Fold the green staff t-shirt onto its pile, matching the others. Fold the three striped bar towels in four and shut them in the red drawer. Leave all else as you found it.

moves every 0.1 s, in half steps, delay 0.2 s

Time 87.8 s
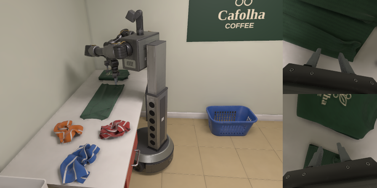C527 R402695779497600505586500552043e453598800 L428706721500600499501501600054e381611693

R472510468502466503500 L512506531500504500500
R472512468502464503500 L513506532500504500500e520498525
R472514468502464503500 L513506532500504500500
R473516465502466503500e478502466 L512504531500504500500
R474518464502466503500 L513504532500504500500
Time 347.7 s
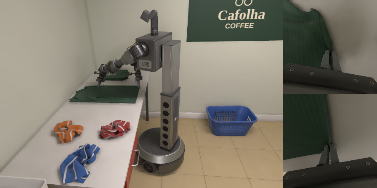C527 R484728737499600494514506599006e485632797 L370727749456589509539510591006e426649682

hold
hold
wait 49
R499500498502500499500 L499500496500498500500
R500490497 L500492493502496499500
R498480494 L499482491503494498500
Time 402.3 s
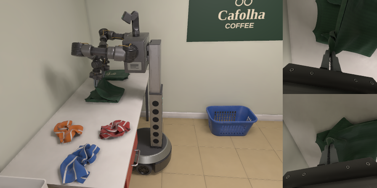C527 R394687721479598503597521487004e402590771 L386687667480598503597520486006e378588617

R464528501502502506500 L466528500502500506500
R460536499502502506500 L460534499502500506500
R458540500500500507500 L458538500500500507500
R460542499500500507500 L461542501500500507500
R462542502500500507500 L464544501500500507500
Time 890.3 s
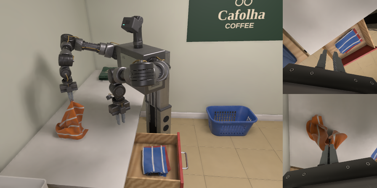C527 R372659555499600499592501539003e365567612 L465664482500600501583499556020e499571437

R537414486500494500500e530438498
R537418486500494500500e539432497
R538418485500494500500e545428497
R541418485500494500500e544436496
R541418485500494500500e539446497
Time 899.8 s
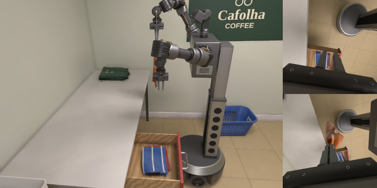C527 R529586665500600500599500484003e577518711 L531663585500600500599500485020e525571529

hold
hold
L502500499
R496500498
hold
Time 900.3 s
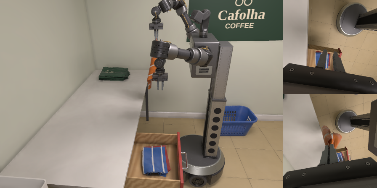C527 R529586666500600500599500485003e577518712 L531663585500600500599500484020e524571529

hold
B500500500
hold
hold
hold
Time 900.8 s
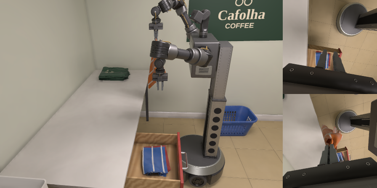C527 R529586666500600500599500484003e577518711 L530663585501600500599499484020e524571529

hold
hold
hold
hold
L499504506506500498500
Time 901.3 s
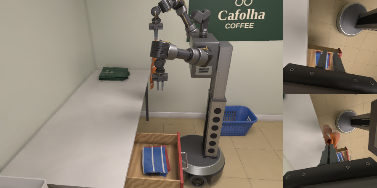C527 R529586666500600500599500485003e577518711 L530664585501600500599499484020e524571529

L498510511513500498504
L494516516522500497500
L492520520527500496506
L490522524531500495500
L493522527534500496503
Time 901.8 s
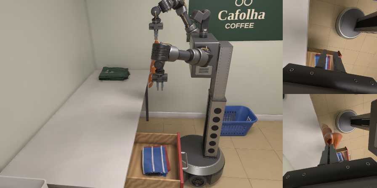C527 R529586666500600500599500484003e577518711 L530666588503599510599499484026e527578522

L491524529537498496500
L493522527537498496503
L490522527537500496500
L490520527535500494500
L490522527535500494500
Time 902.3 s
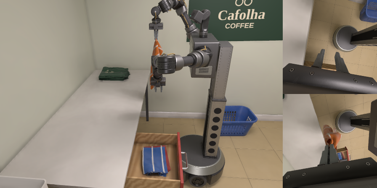C527 R529586666500600500599500484003e577518711 L527672595506592539599500485032e535592508

L493522527535500494505
L493520527537500496500e524542475
L491518526538498495503
L490520524535498494500
L490520524535500494500
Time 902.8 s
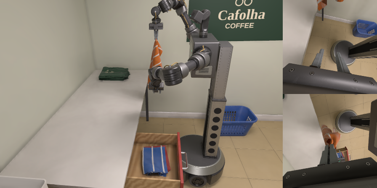C527 R529586666500600500599500485003e577518711 L525677602511574567599500484040e541604502

L490518524537500496500
L490518524537498496505
L490518524535498494500
L492518523535500494500
L492516520534500496500
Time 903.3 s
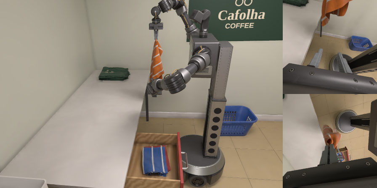C527 R529586666500600500599500485003e577518711 L522682608513549586599500485045e544615501

L493514517529500496503
L494510512520500498500
L497508510513500498500
L499504506509498499500
hold
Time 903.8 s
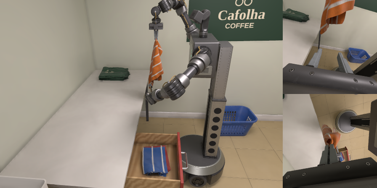C527 R529586665500600500599500485003e577518711 L521686612515530594599500484048e543625504

L500500500500500500500
hold
hold
hold
hold
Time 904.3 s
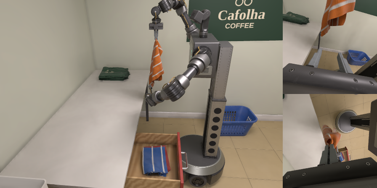C527 R529586666500600500599500485003e577518711 L521686612515527595599500485048e543625505

hold
hold
hold
hold
hold
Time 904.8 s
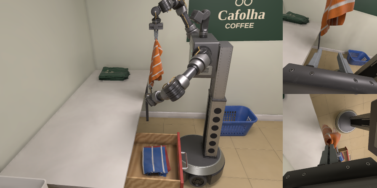C527 R529586666500600500599500485003e577518711 L521686612515528595599500485048e543625505

hold
hold
hold
hold
hold
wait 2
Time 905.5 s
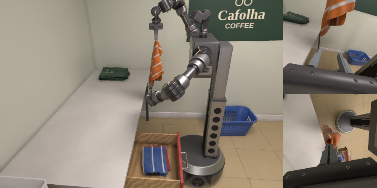C527 R529586666500600500599500485003e577518711 L521686612515528595599500485048e543625505

hold
hold
hold
hold
hold
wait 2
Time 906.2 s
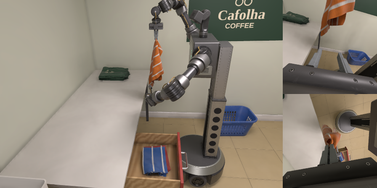C527 R529586666500600500599500485003e577518711 L521686612515528595599500485048e543625505

hold
hold
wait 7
L503506515503496500500
L506512533507492500500
L510520549510488500500
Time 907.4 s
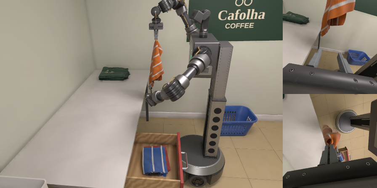C527 R529586666500600500599500485003e577518711 L521686612515527595599500485048e543626505

L510526559513484501500e494552529
L512530568516482501500
L513530570517480500497
L510528569517480500500
L508524566517480500500
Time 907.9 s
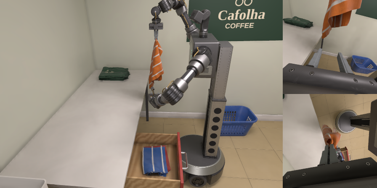C527 R529586666500600500599500484003e577518711 L523692626503517598600501497048e542640512

L507522561517480500500
L506518557517478500500
L506514553516478501500
L503510549517478503500
L501508543517480503500
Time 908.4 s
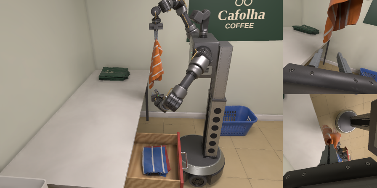C527 R529586666500600500599500485003e577518711 L525697642486502599599500514045e546658524

L497504541517480503497
L493502539515480504500
L488500538515478507500
L484500536515478507500
L482498533513480505500
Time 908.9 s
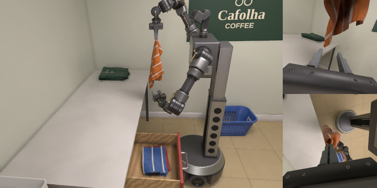C527 R529586666500600500599500485003e577518711 L524699652469488594595500531042e554673536

L480498527513482505500
L479498522512482504500e518528549
L483500514510486503500
L488498511507490503500
hold
